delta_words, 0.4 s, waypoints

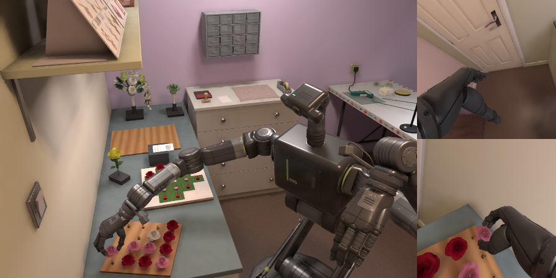R -374 894 833, -15 99 -9, -86 -17 -49, 37, tips 15 21 124, 23 71 125, 6 74 125, -10 41 61, -21 40 55. L 302 554 521, 0 100 0, 74 0 67, 96, tips 15 12 123, 21 -106 124, 4 -106 125, -13 -107 122, -28 -104 102. Base. Camera 973, -1 48 88, 100 3 0

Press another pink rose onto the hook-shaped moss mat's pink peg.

R right 20 up 30 away 80 ccw 5 close 16t500512498i500495499m500491498r499501499l500500499 L away 1 tipaway 0 B500500500
